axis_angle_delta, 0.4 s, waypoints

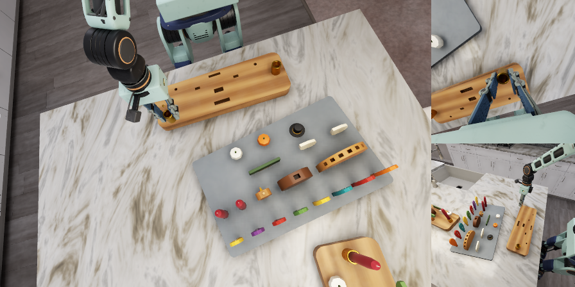R 481 -117 110, 0 0 -100, -2 -100 0, 29. Camera 811 76 700, -33 -11 -94, 16 97 -17

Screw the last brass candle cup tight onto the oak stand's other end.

position: -5.4 -2.5 -0.4; rotation: 0.01 0.01 1.00 16.7; gripper: 2.1
